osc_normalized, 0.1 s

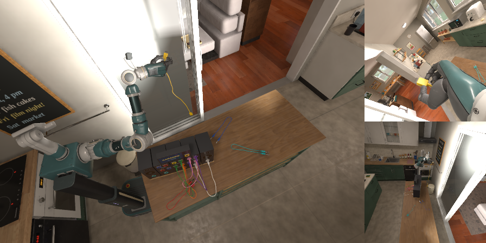R 279 -724 1681, 81 -57 -13, -58 -81 -6, 7, tips 18 31 107, 18 61 109, 7 45 63, -10 43 56, -22 41 51. Base. Camera -465 -713 2213, 54 0 -84, -23 -96 -14

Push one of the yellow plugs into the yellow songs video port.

[-0.006, 0.012, 0.147, -0.031, -0.023, 0.025, 1.00, 0.000, 0.000, 0.000, 0.000, 0.000, 0.000, 0.000, 0.000, 0.000, 0.000, 0.000, 0.000, 0.000, 0.000, 0.000, 0.000, 0.000, 0.000]
